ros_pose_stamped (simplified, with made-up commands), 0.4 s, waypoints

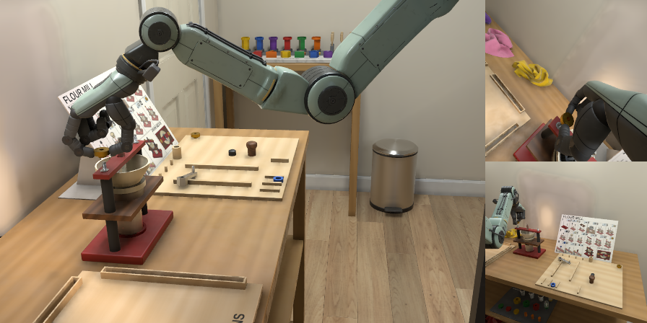R 420 635 218, 0 1 -100, 57 82 1, 12, tips 23 34 128, 24 77 130, 8 54 76, -14 51 68. Base. Camera -524 1048 582, 73 -58 -36, -63 -77 -3
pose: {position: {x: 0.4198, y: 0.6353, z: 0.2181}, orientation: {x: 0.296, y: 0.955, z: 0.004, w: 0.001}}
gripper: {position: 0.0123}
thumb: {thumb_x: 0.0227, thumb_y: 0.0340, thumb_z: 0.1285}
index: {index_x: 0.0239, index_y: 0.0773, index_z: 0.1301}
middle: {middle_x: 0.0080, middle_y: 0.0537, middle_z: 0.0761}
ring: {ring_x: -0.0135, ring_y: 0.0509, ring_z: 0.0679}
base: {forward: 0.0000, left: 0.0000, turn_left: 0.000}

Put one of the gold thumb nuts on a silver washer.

pose: {position: {x: 0.4205, y: 0.6350, z: 0.2142}, orientation: {x: 0.297, y: 0.955, z: 0.003, w: -0.002}}
gripper: {position: 0.0000}
thumb: {thumb_x: 0.0234, thumb_y: 0.0427, thumb_z: 0.1251}
index: {index_x: 0.0254, index_y: 0.0673, index_z: 0.1260}
middle: {middle_x: 0.0080, middle_y: 0.0537, middle_z: 0.0760}
ring: {ring_x: -0.0135, ring_y: 0.0505, ring_z: 0.0683}
